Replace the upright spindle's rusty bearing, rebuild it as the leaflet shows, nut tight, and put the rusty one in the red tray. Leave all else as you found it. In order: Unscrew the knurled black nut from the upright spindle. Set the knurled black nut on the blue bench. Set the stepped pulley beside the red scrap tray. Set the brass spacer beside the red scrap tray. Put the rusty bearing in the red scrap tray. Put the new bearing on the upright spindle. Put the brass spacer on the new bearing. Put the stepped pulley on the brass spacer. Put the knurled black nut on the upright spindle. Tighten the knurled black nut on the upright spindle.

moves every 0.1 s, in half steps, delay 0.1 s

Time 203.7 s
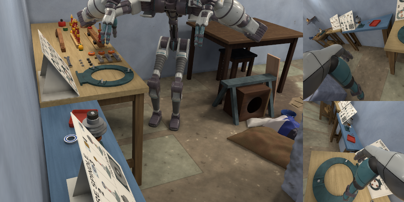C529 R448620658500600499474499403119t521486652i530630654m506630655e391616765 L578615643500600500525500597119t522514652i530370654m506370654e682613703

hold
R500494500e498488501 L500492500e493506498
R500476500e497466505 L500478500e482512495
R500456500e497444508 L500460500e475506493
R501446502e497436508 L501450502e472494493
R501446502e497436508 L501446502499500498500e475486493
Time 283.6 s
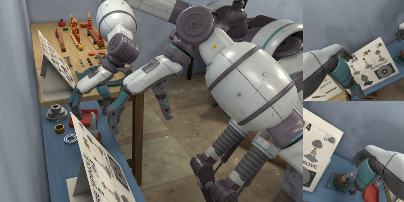C529 R457632460500600501404500472064t521516653i534600654m509600654e466540575 L501594396501600500592500539119t522514652i530370654m506370654e606601351

R498588501499484498500
R498576501
R498560501
R498542501
R500528500t500504500i500497500m500498500
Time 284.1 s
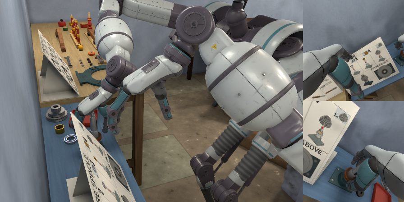C529 R457652460500600500407501463064t521516653i534600654m509600654e462553576 L501594395501600500592500539119t522514652i530370654m506370654e606601351

R500514500t500507500i500494500m500494500e499504496
R500506500i500491500m500491500e500496497
Ri500495500m500495500
Rt500498500i500495500m500495500
Rt501505500i499499500m500498500
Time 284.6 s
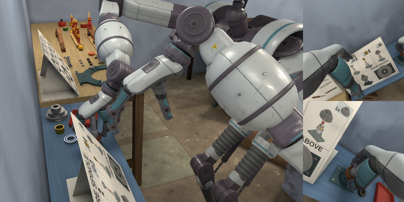C529 R457655460500600500407500463052t521520653i534592654m509593655e462554575 L501594395501600500592500539119t522514652i530370654m506370654e606601351

Rt502520497i499492499m500492498
Rt503534492i498486497m499486495
Rt503537490i498483496m499484494
Rt503538490i498481496m499481494
Rt503536490
R497494500t502533491i499483496m500484495
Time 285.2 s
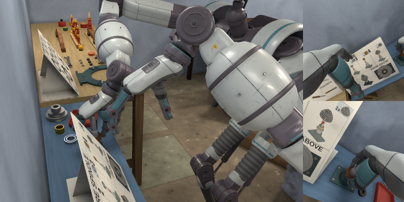C529 R457655460500600500407500463046t521524653i533590654m509590654e462554575 L501594395501600500592500539119t522514652i530370654m506370654e606601351

R500480500t502530493i499487497m500487496
R500464500t501525495i499489498m500489497
R500450500t501521496i498491498m500491498
R500440500t501518497i499493499m500492498
R500424500t501515498i499494499m500493498e513452515
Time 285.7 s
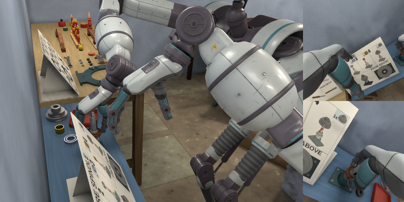C529 R457648460500600500407500463047t521523653i534589654m509590654e463551577 L501594395501600500592500539119t522514652i530370654m506370654e606601351

R500412500t502514498
R500406500t502515498
R500410506t502517497i499493499m499492498
R495430518t501519497i499492499m499491498e516464531
R485456537i499491498e515478548
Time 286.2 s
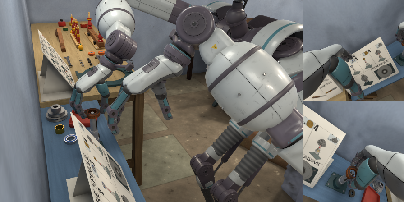C529 R456626460500600500407500463048t521522653i534590655m509591655e467539581 L501594395501600500592500539119t522514652i530370654m506370654e606601351

R472484565t501520496m500490497e515496572
R462508587t502519497e515516593
R458528598e518530602
R461546598e518542596
R463558591e518546588
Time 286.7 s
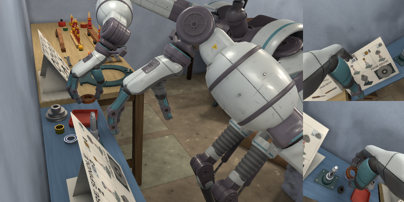C529 R449623478500600500407500463047t521523653i534590654m509590655e471540600 L501594395501600500592500539119t522514652i530370654m506370654e606601351

R465566584e519546579
R468572582e521544572
R468574584e524548570
R468574584500500500500e527548570
R469574580e527546564
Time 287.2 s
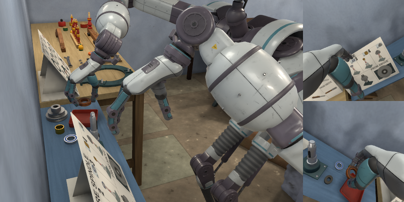C529 R440641500500600500407500463047t521523653i534590654m509590654e476552621 L501594395501600500592500539119t522514652i530370654m506370654e606601351

R471572570e524540551
R476568558e519538539
R486556536e509530519
R492538518e504518507 Le497504500
R498520504
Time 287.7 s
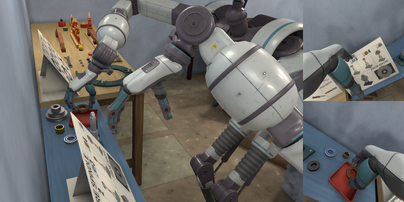C529 R433659517500600500407500463047t521523653i534590654m509590654e481562633 L501594396501600500592500539119t522514652i530370654m506370654e606600351

hold
hold
hold
R503518503
R504534505e500528503 Le500502500
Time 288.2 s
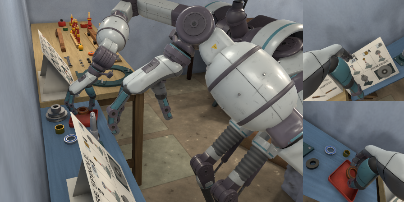C529 R433661518500600500407500463047t521523653i534590654m509590654e481563633 L501594395501600500592500539119t522514652i530370654m506370654e606601351

R505540503e500538506
R504536502e498536501
R501528502e498520501
R501522502t501515498i499493499m500493498
R500512500t500505500i500498500m500498500
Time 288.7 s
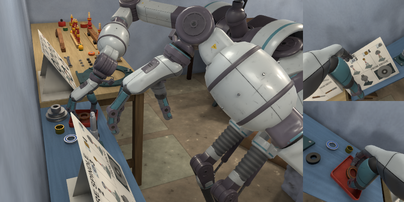C529 R434670518500600500407500463047t521523653i534590654m509590654e481571633 L501594396501600500592500539119t522514652i530370654m506370654e606601351

R500508500t500499500i500501500m500501500
hold
Ri500501500m500501500
Rt500500499i500501500m500502500
Rt500498500i500504500m500504500
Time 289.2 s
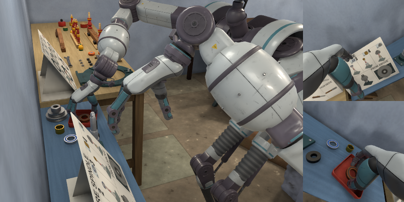C529 R434672518500600500407500463050t521520653i534591654m509591655e480571633 L501594396501600500592500539119t522514652i530370654m506370654e606601351

Rt500495500i500507500m500508500
Rt501496500i499508500m500509500
Ri499507500m500509500
R498496501m500510500
R498480501t501495500
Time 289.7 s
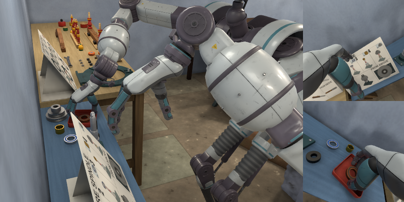C529 R434672518500600500407500462056t521520653i534599654m509594654e480571633 L501594395501600500592500539119t522514652i530370654m506370654e606601351

R499460498t501494501i500499501m500509501
R499442493i500498500m500503500
R498442480t500497500i500501500
R494462457500498500500t500499500m500498500e479474467
R489484430500496500500t500500499e463478437
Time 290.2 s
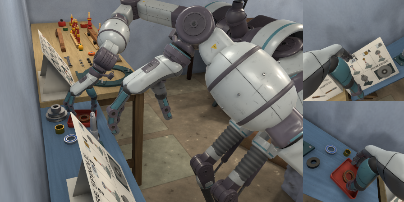C529 R434661517500600500407500463066t521514654i533599655m509603654e481568634 L501594396501600500592500539119t522514652i530370654m506370654e605601351

R485498407500494500500t500501500
R483502395500494500500
R481504394500494500500
R484502400500494500500e459496405
R487502416500494500500e470494420
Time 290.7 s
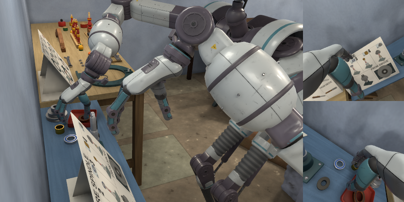C529 R430660494500600500409500458066t521515653i533601655m509601654e470565613 L501594395501600500592499539119t522514652i530370654m506370654e605601351

R490502437498496501500e480500441
R493506461498496501500e489504470
R498510483e494506481
R499506496498498501500
R500502500
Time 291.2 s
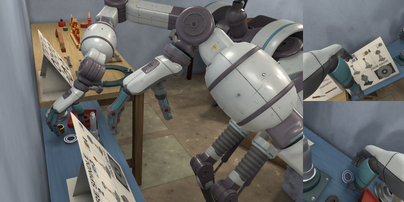C529 R428661479501600500411501455066t521515653i533601655m509601654e465565599 L501594395501600500592500539119t522514652i530370654m506370654e606601351

hold
hold
hold
R501518502
R503536503
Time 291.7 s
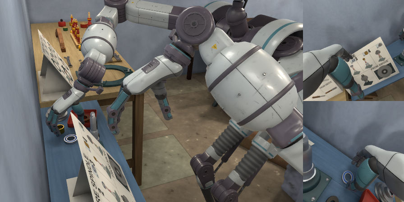C529 R428661479500600500411500454066t521515653i533601655m509601654e465565599 L501594395501600500592500539119t522514652i530370654m506370654e606601351

R502546506
R501540504
R501534502
R500526500t500501500i500498500m500498500
R500518500t500505500i500495500m500495500
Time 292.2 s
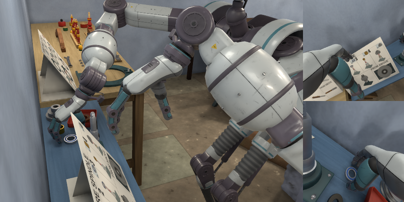C529 R428672480500600500411500454066t521515653i533601655m509601654e464571598 L501594396501600500592500539119t522514652i530370654m506370654e606601351

R500508500t500508500i500492500m500492500
Rt500511500i500489500m500490500
Rt501513498i500494499m500495499
Rt502527494i499488498m499489497
Rt503538489i499484496m499484494
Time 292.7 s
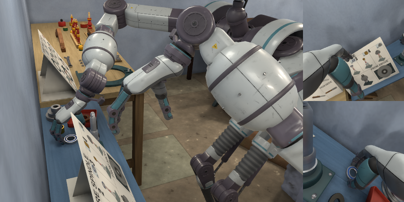C529 R429673480500600500411500454049t522523653i533592654m509593654e464572598 L501594396501600500592500539119t522514652i530370654m506370654e606601351

Rt503534491m499483495
Rt503536490i498481496m500480494
hold
Rt503534491m500481495
Rt502530492i498485497m499484495
R501498502t502527494i498486498m499485496
R501492502t502525494i499488498m500487496
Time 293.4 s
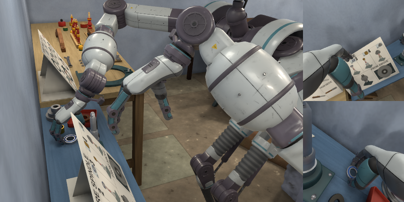C529 R428673480500600500411500454046t521525653i534591654m509592654e464572598 L501594395501600500592500539119t522514652i530370654m506370654e606601351

R500482500t502523495m500487497
R500476500t502521496i499489498m500488497
R500482500t502520496i498490498m500489497e500484497
Rt502520496
Ri499491498
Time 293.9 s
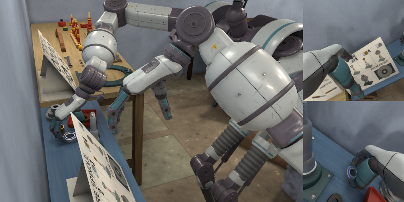C529 R428669480500600500411500454047t521524653i534591654m509592654e464569599 L501594396501600500592500539119t522514652i530370654m506370654e606601351

hold
Rt502522496i499490498
hold
R500490500t502523495i498489498m500488496
R500472500
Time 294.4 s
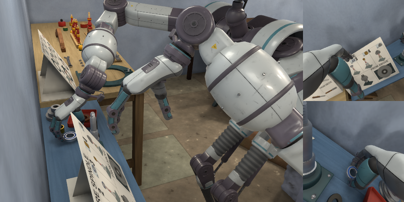C529 R428669480500600500411500454047t521524653i534591654m509592654e464569598 L501594396501600500592500539119t522514652i530370654m506370654e605601351

R503446497
R509422495
R515404490e507446505 Le498500501
R525394483e509438498
R530392479
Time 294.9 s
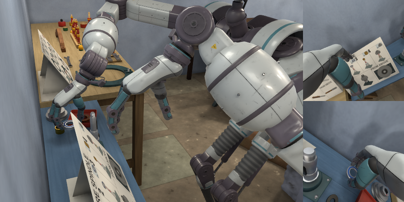C529 R430651478500600499411499454047t521524653i533591654m509591654e466561600 L501594396501600500592499539119t522514652i530370654m506370654e605601351

R533392477
R537396473
R548404466e507442475
R561422457
R574444448
